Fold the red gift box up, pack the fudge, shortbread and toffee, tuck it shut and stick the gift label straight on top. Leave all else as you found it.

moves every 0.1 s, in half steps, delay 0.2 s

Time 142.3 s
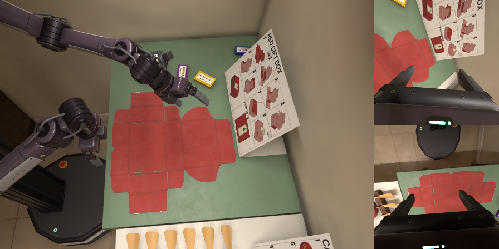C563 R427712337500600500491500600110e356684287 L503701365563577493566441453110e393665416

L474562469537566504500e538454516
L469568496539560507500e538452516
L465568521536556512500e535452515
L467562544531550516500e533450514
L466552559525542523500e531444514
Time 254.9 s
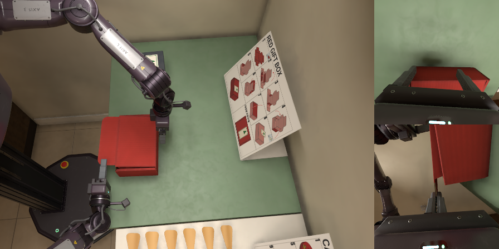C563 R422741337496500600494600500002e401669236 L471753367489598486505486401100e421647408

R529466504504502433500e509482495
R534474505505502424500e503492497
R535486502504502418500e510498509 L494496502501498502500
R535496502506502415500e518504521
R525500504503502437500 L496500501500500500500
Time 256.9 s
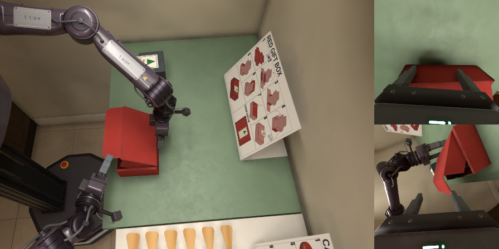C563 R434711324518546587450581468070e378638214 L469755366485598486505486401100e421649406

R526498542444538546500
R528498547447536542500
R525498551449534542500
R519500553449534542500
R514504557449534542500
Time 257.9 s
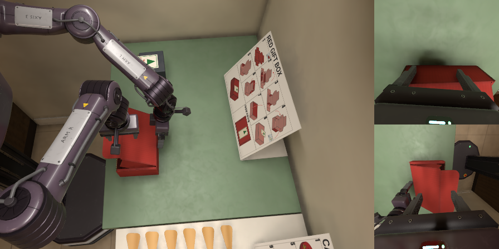C563 R445711349483598504402483492070e431619283 L469755367485598486505486401100e421648406

hold
hold
hold
hold
R499500504 L495498504
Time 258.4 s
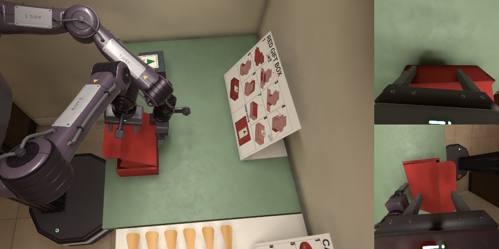C563 R444711351479598499402479497070e431618287 L469755366485598486505486401100e421648406

L495498504
hold
hold
R495504498499500498500
R480524497500498494500e500502500 L499498503500496500500
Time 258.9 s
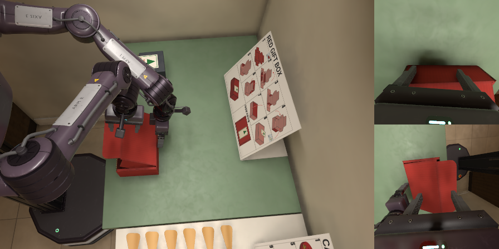C563 R444712352479598499402479496070e431618288 L469755367485598486505486401100e421648407

R464546496501498491500e502512495 L499498504500494500500
R460556495500498489500
R462554495500496489500
R475540496501498491500
R490524497503500490500
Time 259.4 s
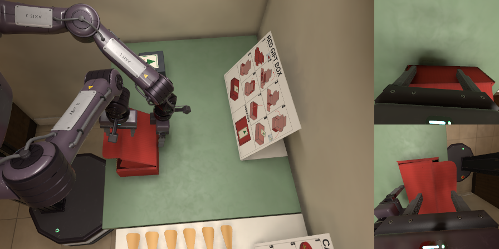C563 R438722352486599499401486495070e432622286 L470755368485598485508486401100e421649407

R500516500503500486500
R502516499501500480500 L496498501
R506520500501500478500
R509522501501500478500
R513520500501500480500
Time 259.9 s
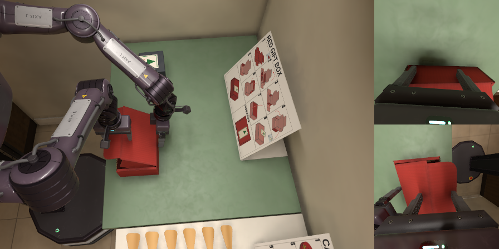C563 R437729351501600500400501494070e432625286 L469755368485598485508486401100e421649407

R513518500502500482500
R515518501502500487500
R517516500499500492500
R519514500
R519516500500500500500
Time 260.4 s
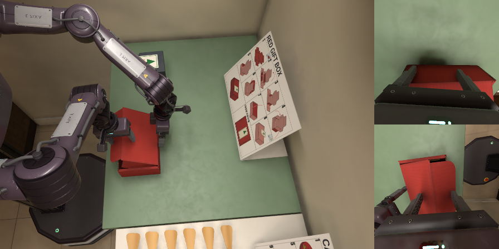C563 R440734352514599501401514494071e433627288 L470755368485598485508486401100e421649407

R519518500e500506506
R515516499500500500500
R510510499
R504504499
hold
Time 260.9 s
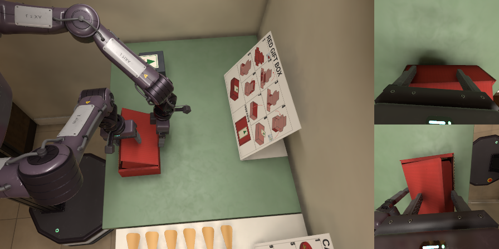C563 R444738352513599501401513494071e433629289 L470755368485598485508486401100e421649407

hold
R501508497502498487500
R502518495502494476500
R498520494503496471500
R493518498503498478516
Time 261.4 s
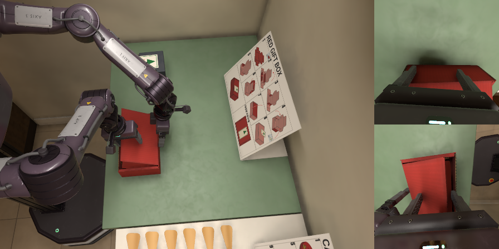C563 R444740352519598502402519493071e433629290 L470755368485598485508486401100e421649407

R484514497498500507500
R476508498495500538500
R478508497497500544500
R487508498497500533500e502508499
R490514497497500522500
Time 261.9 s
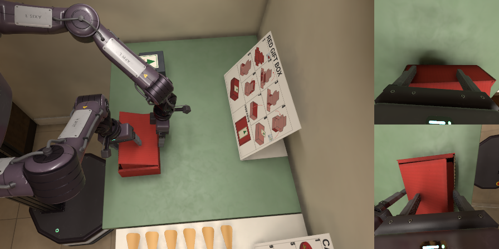C563 R442743351514599501401514491087e433632289 L470755368485598485508486401100e421649407

R493518498
R493524498499500504500
R493528498
R496520499
hold
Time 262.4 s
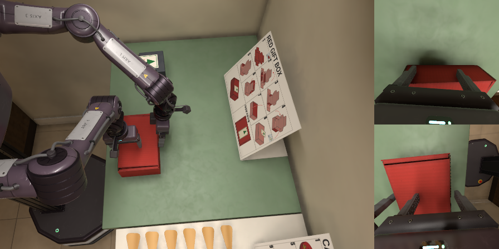C563 R440748351502600500400502491087e433636291 L470755368485598485508486401100e421649407

hold
R505460496499500504497 L505446507497496497500
R517416489499500504463 L510396516494492494495
R534412471e498442465 L498386537489484487500
R543436448499498503460e496452453 L477406555485478482484
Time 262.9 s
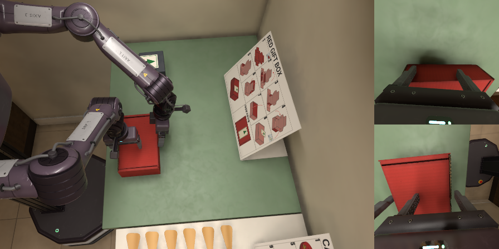C563 R442743350502600500400502492087e433631288 L471748369487598483510485402100e421642415

R551456435e494468447 L460440572480474480500e424470649
R555472429500500500460e493478450 L446474581477470478500e398490643
R546484439500500500460 L436494589477468477490e376502634
R523490468500500500467 L433496592477466477500
L429494593476466475489
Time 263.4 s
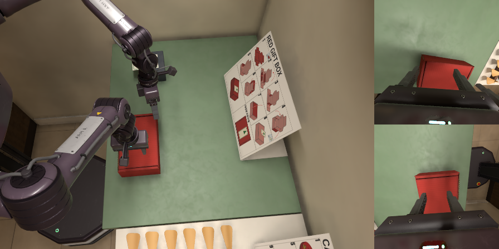C563 R455730335501600500400501491035e431621274 L463731387511594467528465411077e397635456

L429494598475466473500
L428496600473464473490
L426496603473462473500
L426496603475462471490
L425496604475462471500
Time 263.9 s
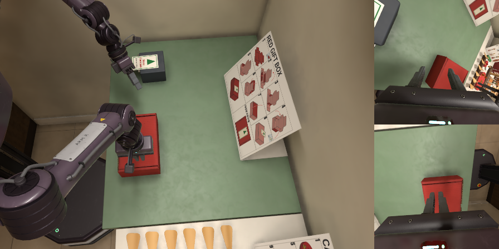C563 R456729333500600500400500491009e431621274 L444730414545577456543438435052e349638474

Re501502504 L429500604473462472492e401484480
R499500498 L443510597472462470500e447496487
L455520586472462470500
L469532567478466474500e560518514
L488534543484472478500e619532523
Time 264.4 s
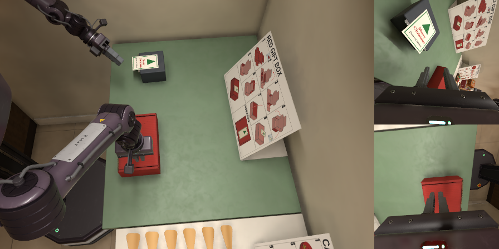C563 R456729333500600500400501491009e431621274 L427730442578549462540413470034e327635471

L499536528484476480500e641554513
L504536522482476481500
L504538518482476479500
L503532514484478480500e561592474
L501520504490488489500
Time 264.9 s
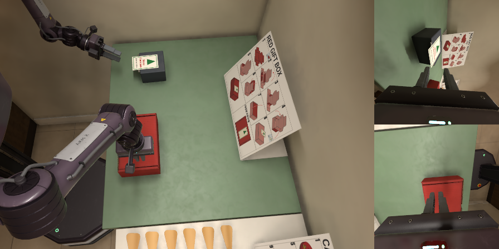C563 R457729333500600500400500491009e431621274 L425741454595526480525403497034e356650472

hold
hold
hold
hold
hold
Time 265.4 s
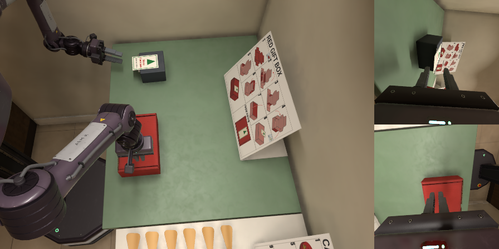C563 R457729333501600500400501491009e431621274 L425743455597520484521402503034e359657469

L501498496
R498498494 L500498494
L500498494
hold
hold
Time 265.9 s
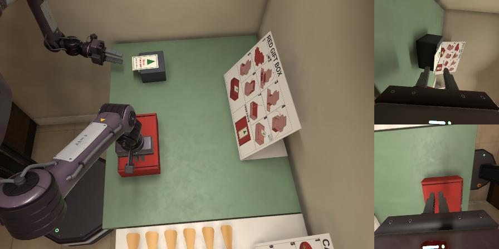C563 R457729333500600500400500491009e431621273 L426744455597520484521402502034e359657469

hold
L528504494500500500494e501508497
L556510490500500500488e505512496
L562512488e511512494
L550508491e506514494
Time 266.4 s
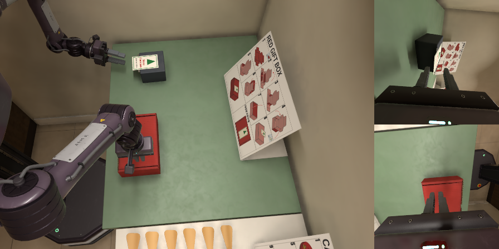C563 R457729333501600500400501491009e431621273 L432745453597520484521402503032e359658469

L528502494
hold
hold
L497498499500500500478
hold
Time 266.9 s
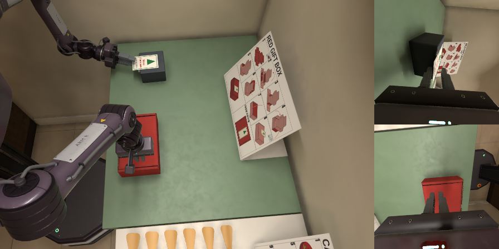C563 R457729333500600500400500491009e431621273 L439746452597520484521402503022e360660468

hold
hold
hold
hold
hold
hold
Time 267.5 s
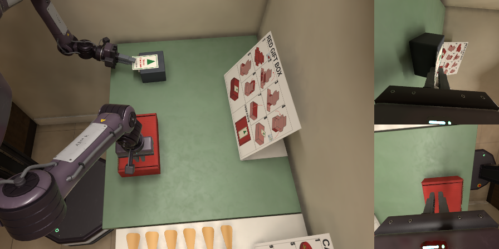C563 R457729333500600500400500491009e431621273 L439746452597520484521402503000e360660468

hold
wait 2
L489476498e483480511
L482454496e458460519
L475442494e452452519
L472442493
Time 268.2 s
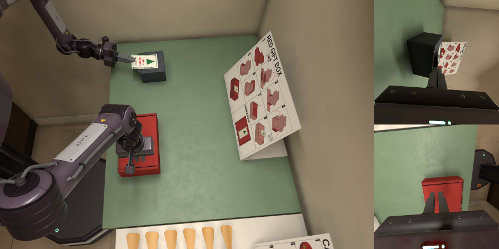C563 R457729333500600500400500491009e431621273 L438742452597520484521402503000e356656470

L475444494
L479450495
L488468496
hold
hold
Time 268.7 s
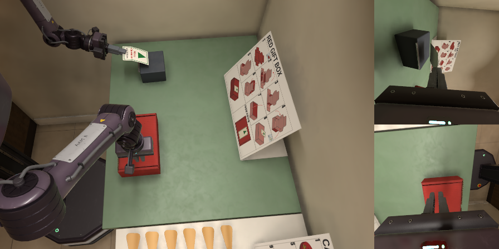C563 R457729333500600500400500491009e431621273 L432729451597520484521402503000e346644473

L497498499
hold
hold
L496498499
L496498499
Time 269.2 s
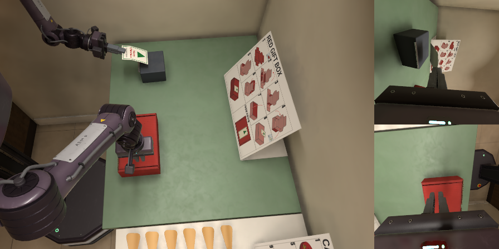C563 R457729333500600500400500491009e431621273 L432729451597520484521402503000e346644473

hold
hold
L503498448
L508496399
L514496378
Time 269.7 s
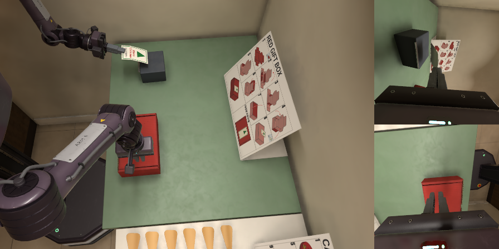C563 R457729333500600500400500491009e431621273 L432729448597520484521402503000e346645473

L512496381
L511498383500502500500
L512498385e544554482
L513498383e553562475
L512496381500502500500e542566470
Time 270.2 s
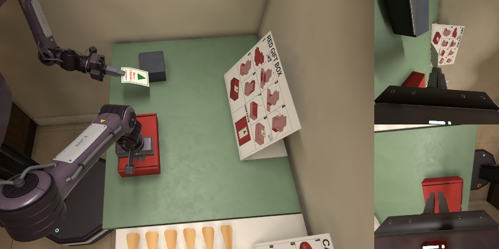C563 R457729332500600500400500491009e431621273 L435729416596520483521402502000e355656470

L511498383e533572463
L511496381e526578454
L511496381500502500500e516582445
L509498384e509582437
L509498384e502582429
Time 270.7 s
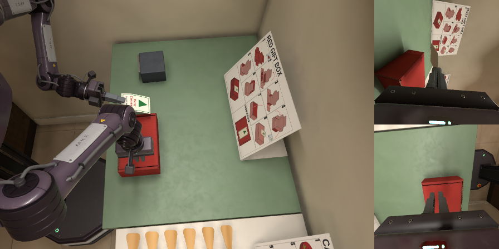C563 R457729332500600500400500491009e431621274 L438728384596520482521402502000e363677459

L510498386e504576422
L509510395500502500500e501568419
R499502504 L506522411e493556426
R503514533 L498538448
R506528564 L491548482
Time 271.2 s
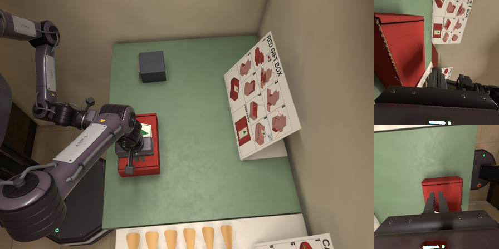C563 R457729333500600500400500491009e431621274 L441730355596520481521402502000e363697437

R508534580 L489548500
R508536580 L488542502
R506550559 L490534501
R503560533e497544552 L491526499
R500542513e496526531 L494514496
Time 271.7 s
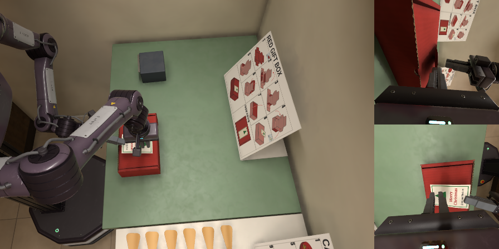C563 R460740351500600500400500491009e433632293 L439742353596520481521402502000e360700432

hold
hold
hold
hold
hold
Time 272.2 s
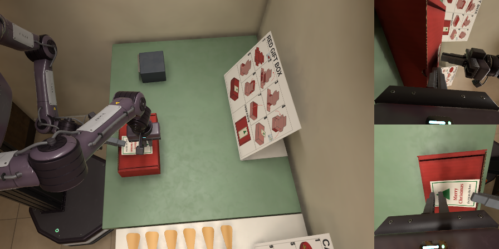C563 R460745353500600500400500491009e432634297 L438744353596520481521402502000e360701432

L500498500
L502500499
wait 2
L497498499
hold
R497504499
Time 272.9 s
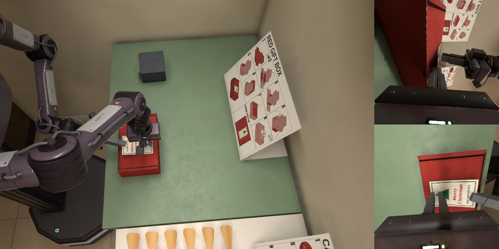C563 R460745353500600500400500491009e432634296 L439744353596520481521402502000e360701432

R497512499
R497518499
R499518498
R499514498 L497498499500500500510
L497496499500500500508
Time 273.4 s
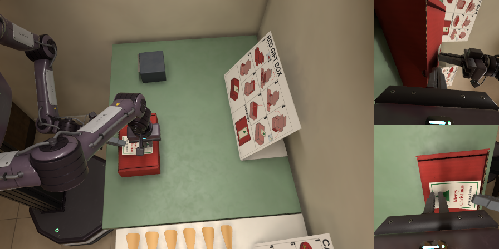C563 R460748353500600500400500491009e432637297 L439744353596520481521402502000e360701432

L497494499500500500512
L497492499
L484490502
L462488505
L437484508500500500514e457496516
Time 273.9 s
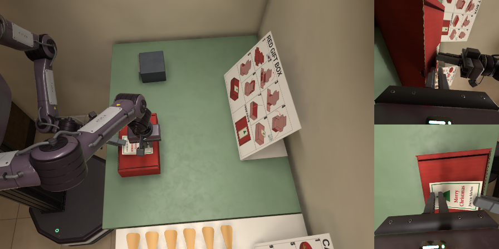C563 R460748353501600500400501491008e432637297 L439743353596520481521402502006e360700432

R497512497 L432474512e437494519
R497500497500500500520 L429468510502500499509e428492519
R497478497 L429466510e426488518
R477466495 L446472509e441488513
R442472491 L472484504
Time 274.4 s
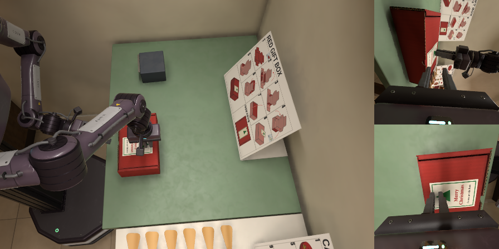C563 R460748353501600500400501491009e432636297 L422737356596521481521402502030e343698438

R424494489
R438510493 L499500496
R462520495
R484524497
R495524498
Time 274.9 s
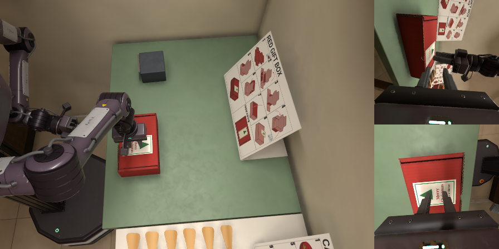C563 R446745352501600500400501491028e433634291 L417734357596520481521402501030e340698438

R497522499
R497516499
hold
hold
hold
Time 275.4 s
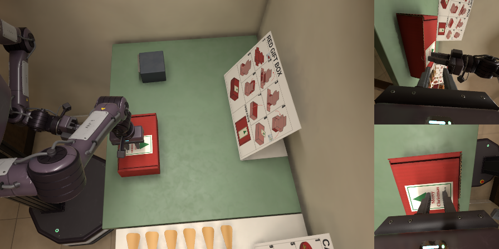C563 R445748352502600500400502491028e433637292 L416734357596520481521402501030e340697438

hold
hold
R497476497e502480495 L497490510500500500504
R497438491499498504507e503454478 L493484522500500500508
R498418471501500502500e499444456 L490480527e484478527
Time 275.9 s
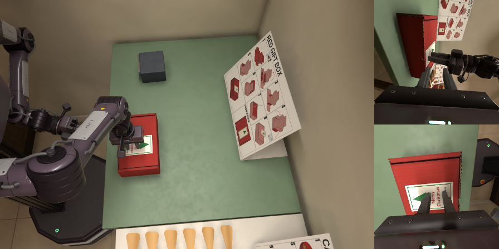C563 R445747351501600500400501491028e433635292 L417734358596520481521402502030e340697439

R493424445500500500515e497446437 L488480526500500500512e475478524
R493438426 L487480522
R493452415500500500523 L489480523499500498503
R496458412 L492480524
R497460414501500502509 L492482526500500500505
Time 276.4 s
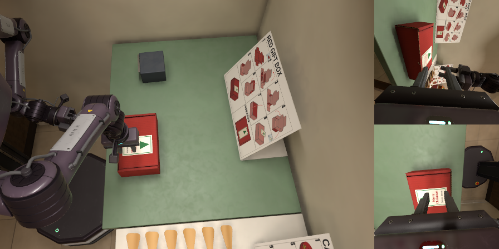C563 R444729337501600500400501491051e431622274 L415729365596520481521402502045e336691446

R495460415e469466424 L492482526
R494462419e465468432 L492482524
R495474451e477488455 L493488515
Re495498491
R500500500498500501500
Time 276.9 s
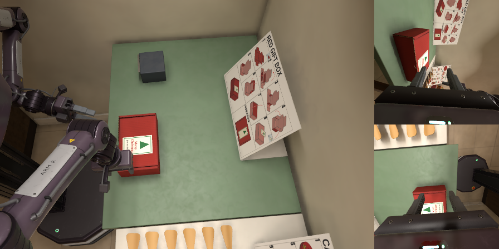C563 R443719316501600501400501491060e422615254 L413724371596520481521402502050e335685452

hold
R498500501
hold
R495498498 L495500498
L495500498
